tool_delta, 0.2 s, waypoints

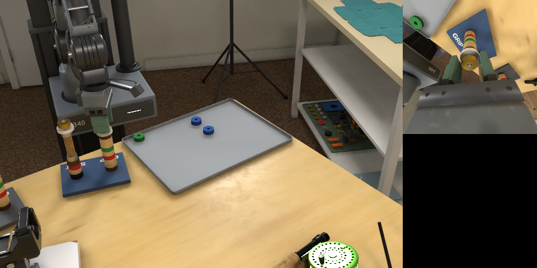R -268 573 944, 0 100 0, 3 0 -100, 39. Base. Camera 729, -2 55 84, 100 4 0

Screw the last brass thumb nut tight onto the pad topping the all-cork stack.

R500500500500500446500 B500500500
